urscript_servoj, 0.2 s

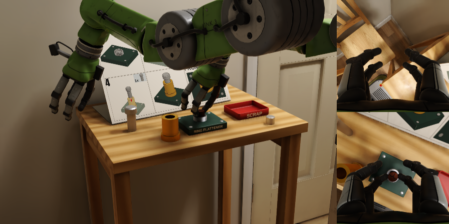R joints -24 -23 77 38 23 -79 112, 542 5 57, 39 17 -91, 40 -92 0, 45, tips 19 -30 147, 18 31 147, -18 19 148, -18 -19 148. L joints 11 -21 82 40 136 96 -82, 553 358 117, 28 32 -91, 75 -66 0, 50, tips 18 33 147, 18 -33 147, -18 -33 147, -18 33 147. Torso joints 728. Base. Camera -423 559 448, 85 -41 -34, -44 -90 -3
servoj([-0.4118, -0.4089, 1.3513, 0.6671, 0.3940, -1.3843, 1.9614]) # right
rq_move(164) # right
set_thumb([0.019, -0.030, 0.147]) # right
set_index([0.018, 0.031, 0.147]) # right
set_middle([-0.018, 0.019, 0.148]) # right
set_ring([-0.018, -0.019, 0.148]) # right
servoj([0.1961, -0.3739, 1.4308, 0.6955, 2.3652, 1.6814, -1.4325]) # left
rq_move(153) # left
set_thumb([0.018, 0.033, 0.147]) # left
set_index([0.018, -0.033, 0.147]) # left
set_middle([-0.018, -0.033, 0.147]) # left
set_ring([-0.018, 0.033, 0.147]) # left
set_torso([0.728])
set_base([0.000, 0.000, 0.0000])

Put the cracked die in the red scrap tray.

servoj([-0.4111, -0.4073, 1.3495, 0.6661, 0.3935, -1.3831, 1.9601]) # right
rq_move(163) # right
set_middle([-0.018, 0.009, 0.145]) # right
set_ring([-0.018, -0.009, 0.145]) # right
servoj([0.1958, -0.3726, 1.4301, 0.6946, 2.3650, 1.6813, -1.4323]) # left
rq_move(154) # left
set_index([0.018, -0.034, 0.147]) # left
